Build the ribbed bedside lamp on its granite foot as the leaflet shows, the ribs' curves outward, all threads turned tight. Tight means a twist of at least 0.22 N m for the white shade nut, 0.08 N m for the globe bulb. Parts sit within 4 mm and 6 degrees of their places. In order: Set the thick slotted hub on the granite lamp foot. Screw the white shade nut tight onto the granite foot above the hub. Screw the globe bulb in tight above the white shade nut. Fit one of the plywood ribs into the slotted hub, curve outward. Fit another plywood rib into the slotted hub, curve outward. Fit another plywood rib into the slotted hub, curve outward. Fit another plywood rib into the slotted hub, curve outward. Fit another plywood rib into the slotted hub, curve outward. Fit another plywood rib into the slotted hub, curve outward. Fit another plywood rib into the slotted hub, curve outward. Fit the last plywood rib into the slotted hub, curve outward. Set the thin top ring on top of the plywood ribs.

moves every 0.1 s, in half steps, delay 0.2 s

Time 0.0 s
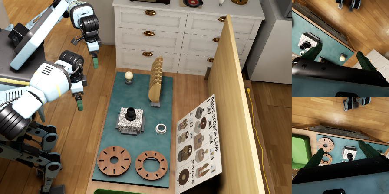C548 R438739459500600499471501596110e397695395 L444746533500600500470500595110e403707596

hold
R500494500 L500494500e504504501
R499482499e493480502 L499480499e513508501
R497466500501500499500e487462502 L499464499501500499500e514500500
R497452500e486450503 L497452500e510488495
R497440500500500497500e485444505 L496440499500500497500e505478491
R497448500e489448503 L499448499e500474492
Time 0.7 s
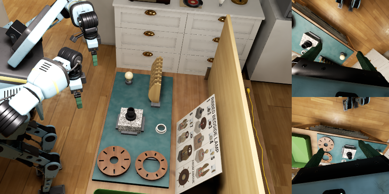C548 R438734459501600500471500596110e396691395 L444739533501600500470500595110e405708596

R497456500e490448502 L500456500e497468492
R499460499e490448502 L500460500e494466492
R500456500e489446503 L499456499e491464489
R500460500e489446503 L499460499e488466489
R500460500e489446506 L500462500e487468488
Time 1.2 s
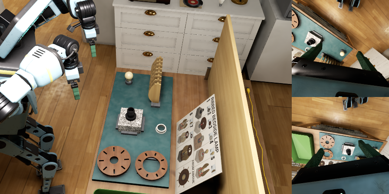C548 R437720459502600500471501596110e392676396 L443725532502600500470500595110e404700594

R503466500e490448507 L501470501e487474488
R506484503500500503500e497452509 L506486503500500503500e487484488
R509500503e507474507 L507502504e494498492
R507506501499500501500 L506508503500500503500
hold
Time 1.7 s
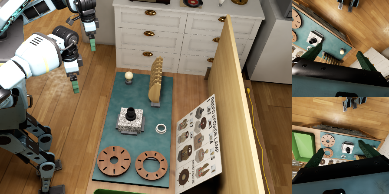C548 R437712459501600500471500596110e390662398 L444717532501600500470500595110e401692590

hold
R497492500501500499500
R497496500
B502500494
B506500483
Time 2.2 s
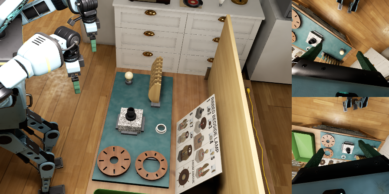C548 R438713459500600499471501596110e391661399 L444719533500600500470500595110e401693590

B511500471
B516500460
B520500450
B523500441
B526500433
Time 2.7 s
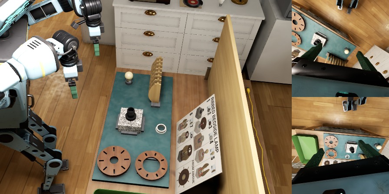C548 R438713451500600499480501598110e387661396 L451719524500600500480500598110e411693586

B528499428
B529499424
B529499423
B529499423
B529499424
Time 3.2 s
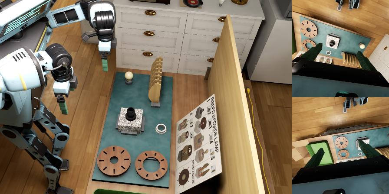C548 R435713431500600500506500600110e371661391 L467719497500600500506500600110e443693569

B528499429
B525499434
B522499442
B519500451
B515500461
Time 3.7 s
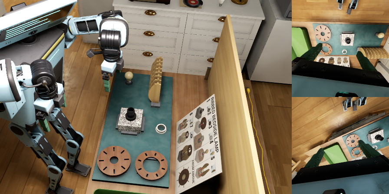C548 R426713411500600500533500594110e353661390 L474719467500600500532500595110e471693541

B510500472
B506500484
hold
hold
hold
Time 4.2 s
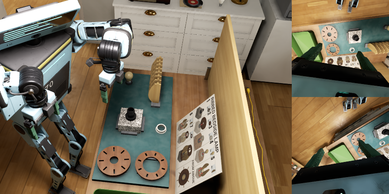C548 R421713404500600500543500590110e345661391 L475719454500600500543500590110e481693525

hold
hold
hold
R500500497
R498502490499498499500
R495506479498496496500
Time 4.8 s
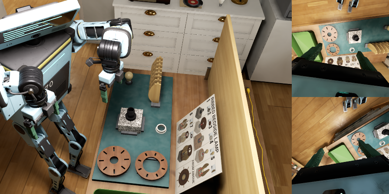C548 R421713404500600499543501590110e345661391 L475719454500600500543500591110e481693525

R490510466498494493500e477518487
R489514454497492492500e470524485
R486520445497488492500e464532480
R482530437495486490500e461542474
R484536433495482487500e458550472
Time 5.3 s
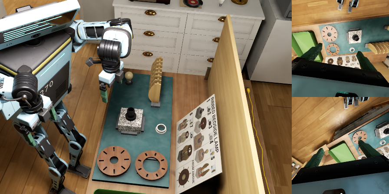C548 R419715397504600498539500592110e340665388 L475719454500600500543500590110e481693525

R482546431494478489500e458560469
R484554433494474489500e461570466
R488564437491470489500e464578466
R494572445490466488500e469582468
R503582456488462489500
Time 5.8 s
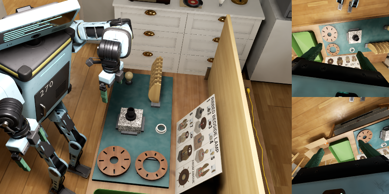C548 R414726379515599496521501598110e329681380 L475719454500600500543500591110e481693525

R515584467488456489500
R526590484487452488500e502604469
R540588499484448488500e510604471
R550584514481444488500e528598477
R560576529480440486500e536594482
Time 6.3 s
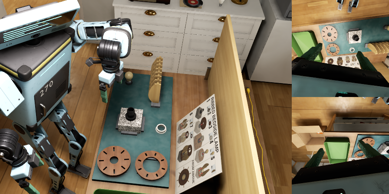C548 R416748369528596495483510598110e325706371 L475719454500600500543500590110e481693525

R569566543478438485500e546590483
R577556556477440484500e552582486
R577546567475440482500e561572491
R574534573475442482500e562562495
R572524578475442482500e565554498
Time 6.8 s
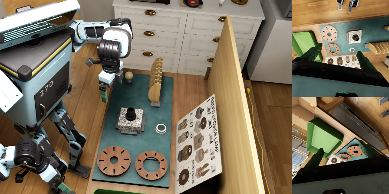C548 R433768378542591497436532570110e336731366 L475719454500600500543500591110e481693525

R566514579475446482500e562544501
R560508576477452481500e560536504
R552502571478458482500e554528504
R540500562481464485500e547522506
R531494554484470488500e540516504
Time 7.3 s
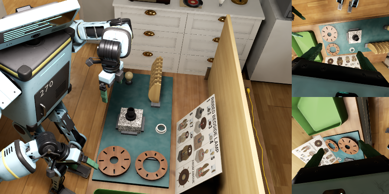C548 R452774398556583503419555521110e353745365 L475719454500600500543500590110e481693525

R524496542488478489500e531510505
R515500528493486493500
R508498515496492496500
hold
hold
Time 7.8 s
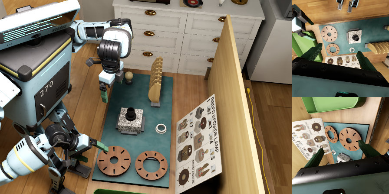C548 R461774411563577507423564493110e363749366 L475719454500600500543500591110e481693525

R496518507501504493460
R493540516501508487460
R487564526501510479460
R484576534502514472460
R480582539502514469460
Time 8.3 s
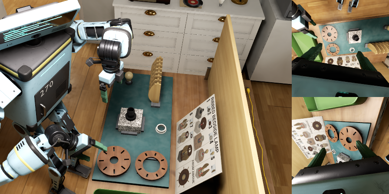C548 R460778414567574506427568493089e361752367 L475719454500600500543500591110e481693525

R481580537500514470462
R485570530499512469500
R489556523499510469500
R493544516499508466500
R495534511497508462500
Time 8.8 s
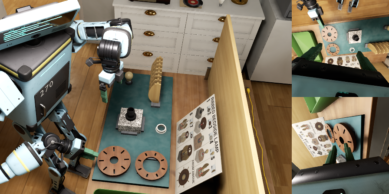C548 R456798423585553498447585501022e348770377 L475719454500600500543500591110e481693525

R496524507495506462500
R497518506496504463500
R499516501496504466500
R497516503496504469500
R496514502495502470500
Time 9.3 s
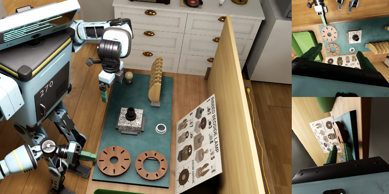C548 R454807427597522493478598502022e335784393 L475719454500600500543500591110e481693525

R497512503496502477500
hold
hold
R500498500499500499500
hold
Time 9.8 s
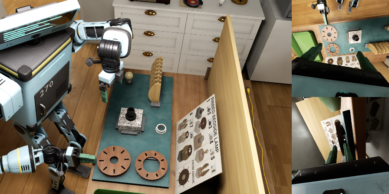C548 R454811428600501491499600500022e328792408 L475719454500600500543500591110e481693525

hold
R497502500
R497506500
R496508502
R497506500
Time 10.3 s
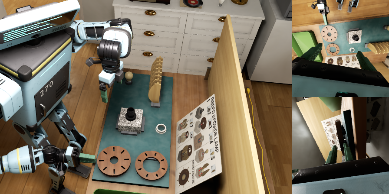C548 R453810428600500491500600499022e328791407 L475719454500600500543500591110e481693525

R504504498
R513502498
R517500499
R527500498
R532498498501500499500
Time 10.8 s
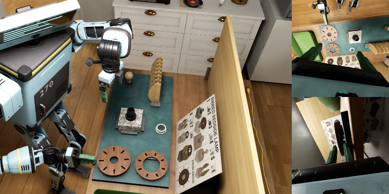C548 R453812428600500491500600499022e329792408 L474719454500600500543500590110e481693525

R537498496501500499479
R535498497
hold
hold
R499498501
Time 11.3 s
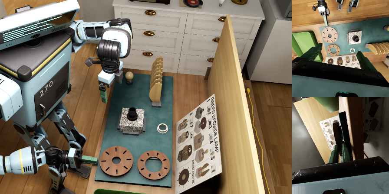C548 R457814427600502491498600500005e331793408 L475719454500600500543500591110e481693525

R497488500
R500472500
R502450504500498500500
R503432511500496500500
R505420518500494500500e514482461
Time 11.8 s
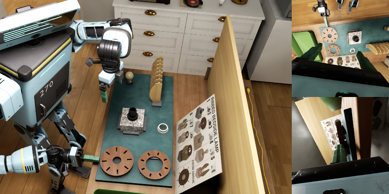C548 R458809428600500491500600500000e332793408 L475719454500600500543500591110e481693525

R509418528500492500500e528480452
R518430548500484500500
R528444570500476500500
R534458587499468499500
R537470598500464497500
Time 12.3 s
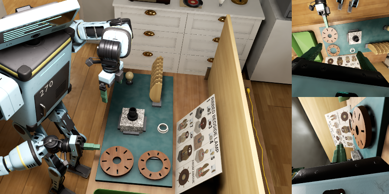C548 R461790434600501498499600500000e338789399 L475719454500600500543500590110e481693525

R539482602501464499500
R541488605500462500500
R543494606500462500500
R541500599500464500500
R532502580500472500500
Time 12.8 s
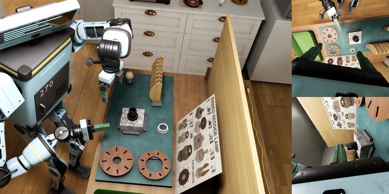C548 R471782460596500529500600500000e359790396 L475719454500600500543500591110e481693525

R522502556500480500500
R511502529500488503500
hold
R500500500500500500500
hold
